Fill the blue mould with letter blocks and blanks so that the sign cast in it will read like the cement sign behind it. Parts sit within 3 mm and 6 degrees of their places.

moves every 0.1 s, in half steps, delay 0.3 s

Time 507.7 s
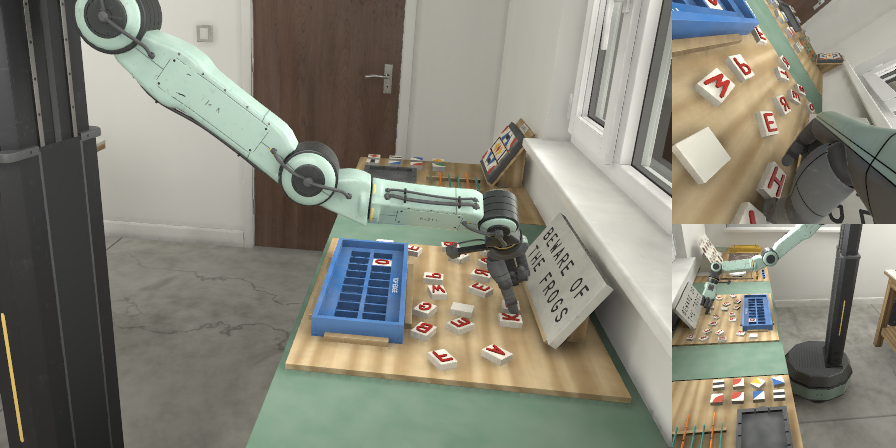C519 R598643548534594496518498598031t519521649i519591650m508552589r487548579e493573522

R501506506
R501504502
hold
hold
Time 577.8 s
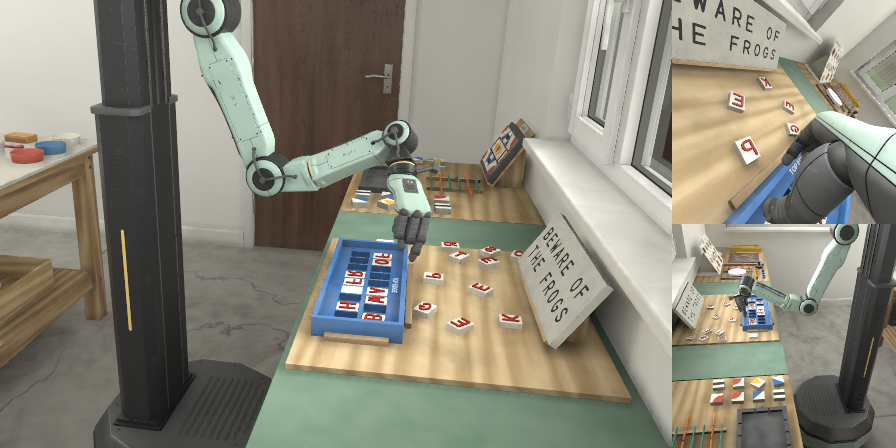C519 R550633590488599494527497404032t519521649i520592650m508552589r487548579e464605637

R611500547506460493500
R608500546506460493500
R610500545506462493500
R611500547506462493500
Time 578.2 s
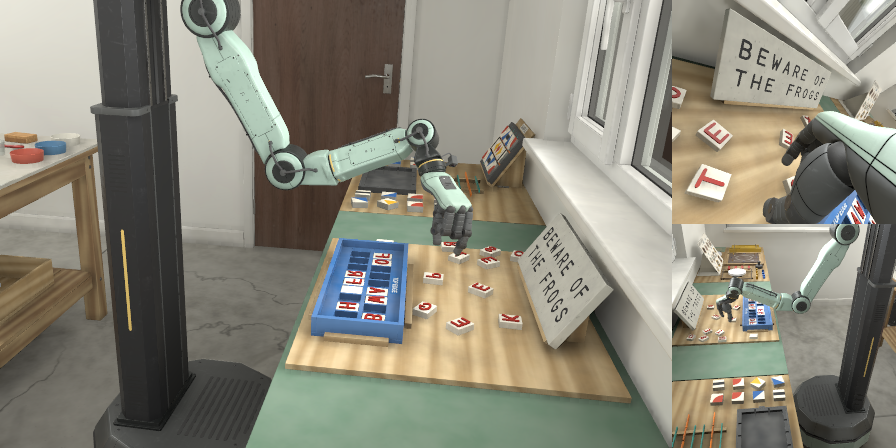C519 R575633600493600493554498416032t519521649i520592650m508552589r487548579e475600638

R608502546504462494500
R598510540504466494500
R587520534506468493500
R574524529505474496500
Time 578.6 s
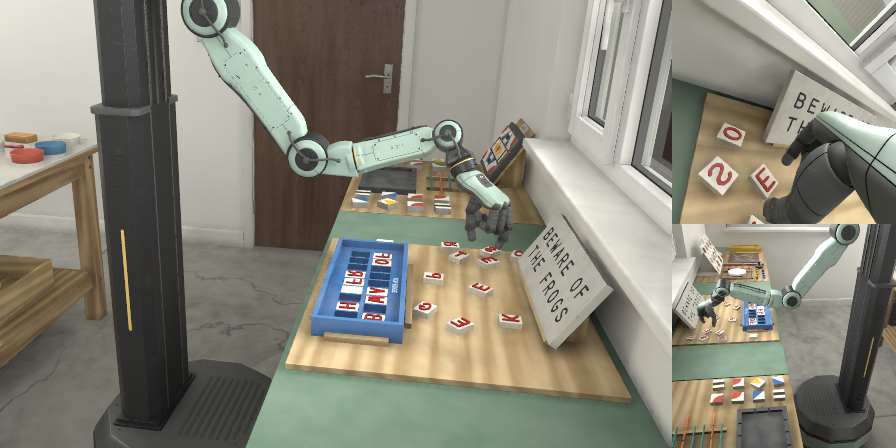C519 R600633610498600495576499435032t519521649i520592650m508552589r487548579e489592638

R557526522503480496500
R538522515503486496500
R516512506
hold
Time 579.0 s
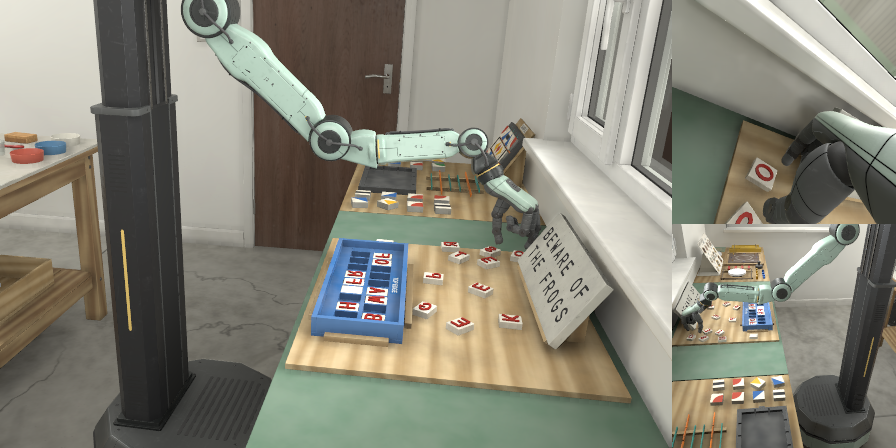C519 R618637618500600498588499453032t519521649i520592650m508552589r487548579e502581637

hold
hold
R500520500t500503500i500496500
R500536500t500507500i500493500
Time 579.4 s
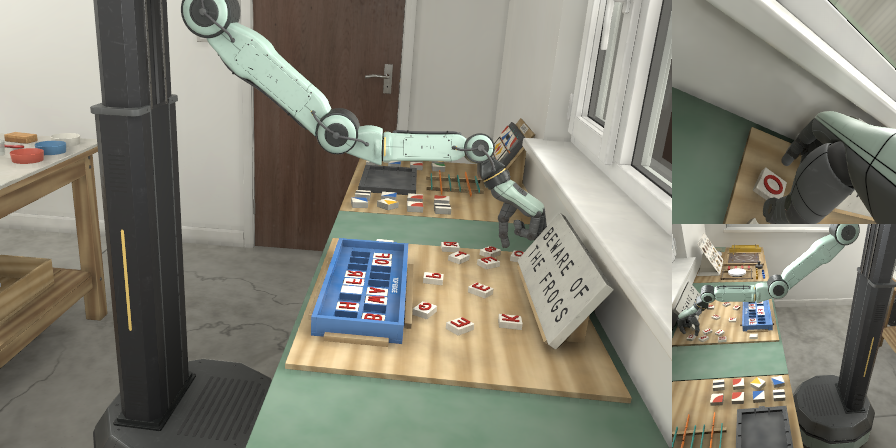C519 R621639619501600499590498457032t519521649i520592650m508552589r487548579e506576637

R499526498t500510500i500490500
R499508498t500511500i501489500
Rt500504500i500494500
Rt500500499
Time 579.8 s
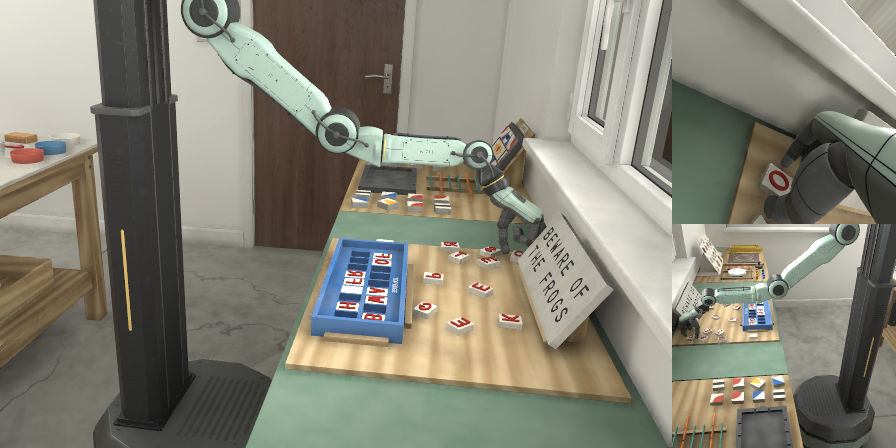C519 R621644619501600499590498457025t519525649i520587650m508552589r487548579e506576637

R500500500t500503499i500494499
R500496500500502500500t501508498i502491498m500500497r500500497
R492480497500506500500t501511498i502489497m500500496r500500496
R480464494499510498500m500500496
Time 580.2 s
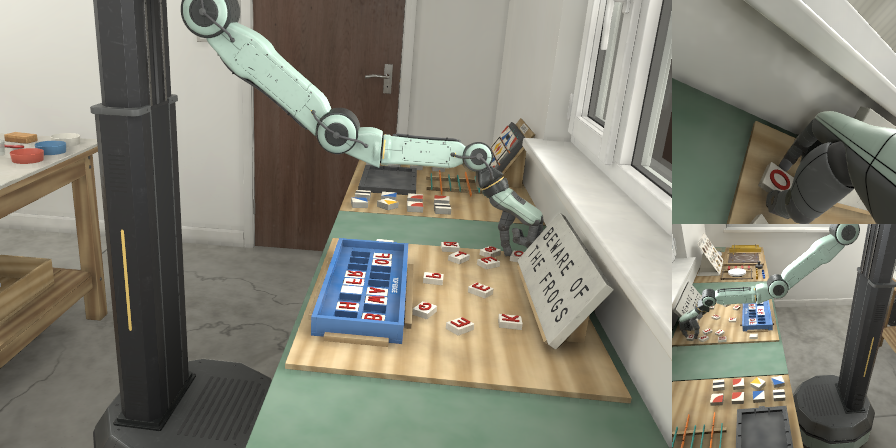C519 R621645619502600499590498457017t519530649i520581651m508552589r487548579e506576637

R460460490497520499500t501512498m500500496r500500497
R444462484497530499500i501490498m500500496r500500497
R435464480497534499500m500500496r500500497
R416470473496544502500m500500496r500501497
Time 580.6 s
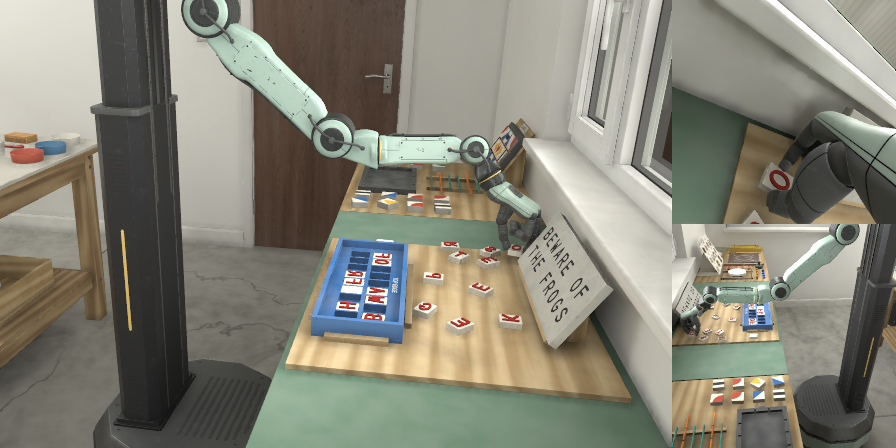C519 R618639618503600498587497451016t520531649i521579650m508552585r487548576e503579637

R399476468495554503500
R391486465495560503500m500500497r500501497
R391496465495560503500
R393502465493560503500m500501498r500501497
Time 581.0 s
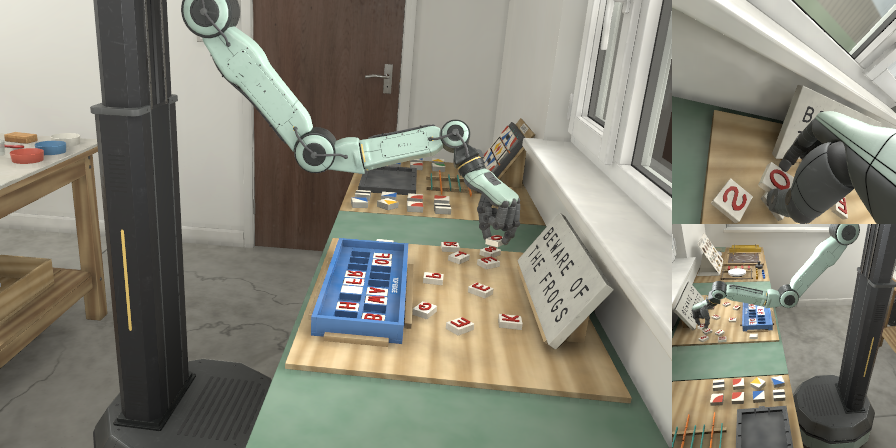C519 R601632613503600495569495427015t520532649i520580650m508552580r487549572e493589640

R393502465494560505500
R393502465494560507500
R393502465494558507500m500501499r500501499
R393500465496546506500
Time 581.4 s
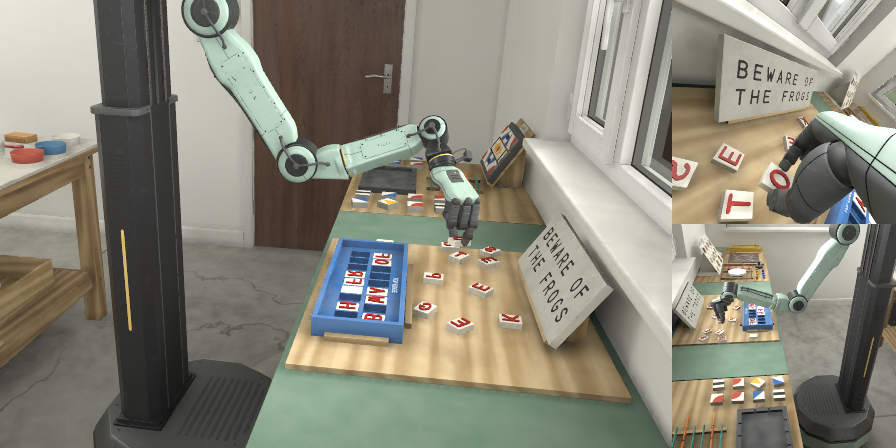C519 R577631605500600491530491405015t520532649i520580650m508553577r487550568e482597642

R390502464498532505500
R389502462498518505500
R390504464
R390514464
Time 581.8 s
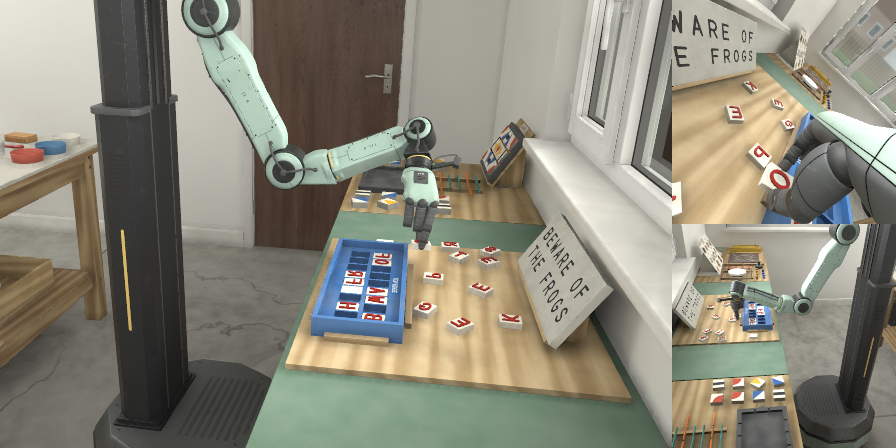C519 R553631597493599490493489401016t520532649i520580650m508554576r486551567e474601641

R398524466
R422528475
R448526485
R474516492
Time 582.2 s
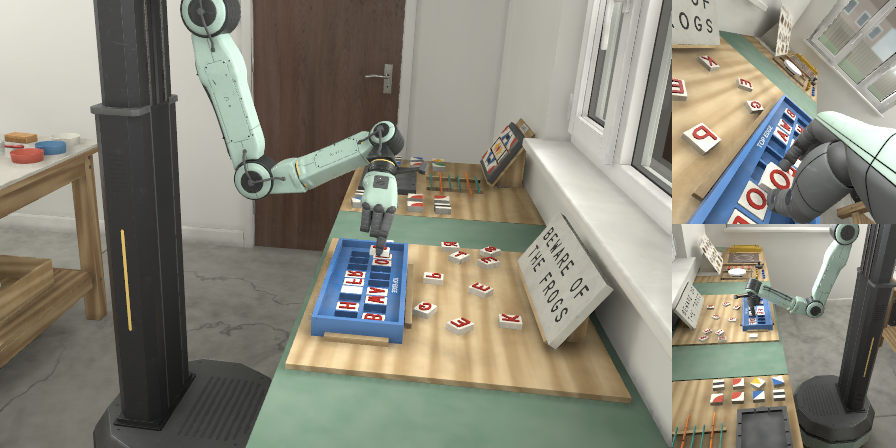C519 R529633589492599490488489401016t520532649i520580650m508554576r486551567e456608640

hold
hold
hold
R499508498
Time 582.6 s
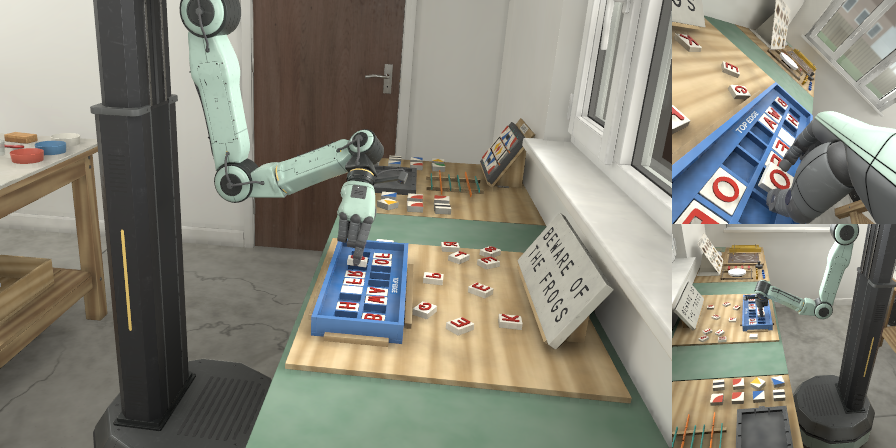C519 R519637586491599490488489401016t520532649i520580650m508554576r486551567e444610641

R499514498501502497500
R503510501
R506504504501500497500
R503504501507500492500
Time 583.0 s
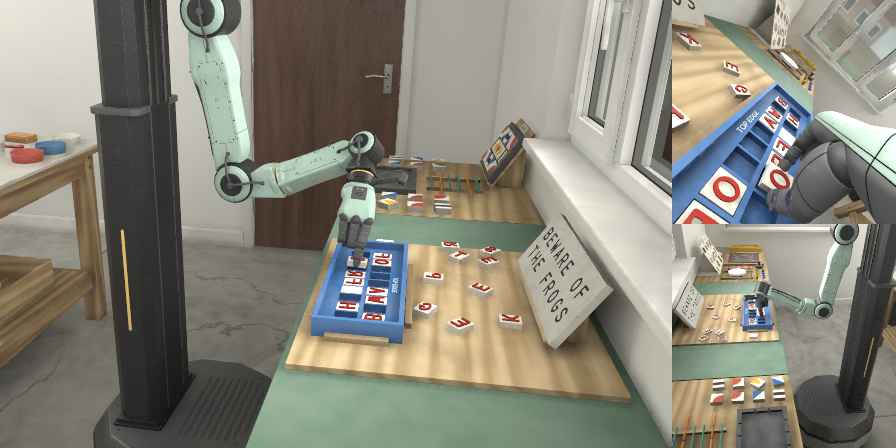C519 R519638586491599490488489401016t520532649i520580650m508554576r486551567e444610641

R496506495514500487500
R496504495510500489500
hold
hold
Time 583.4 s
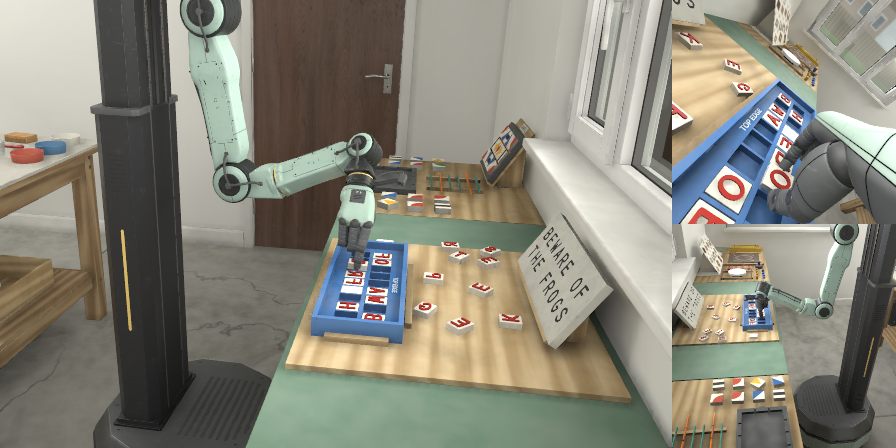C519 R519640586496600494487493401016t519532649i520580651m508554576r486551567e443611641

hold
hold
R499500498502500499500t501505499i501494499
R499500498504500498500t499500500i500500501
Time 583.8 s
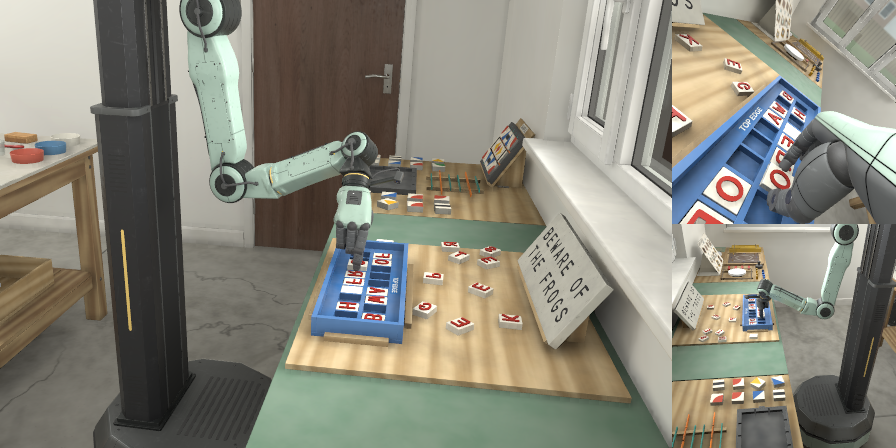C519 R519640586499600497486497401016t519532649i520580651m508554576r486551567e441611641

Rt500499500i500501500
hold
R499502498t500500499i500502500
R499500498t500499500i500502500
R500492500t500496500i499507500m500500501r500500501
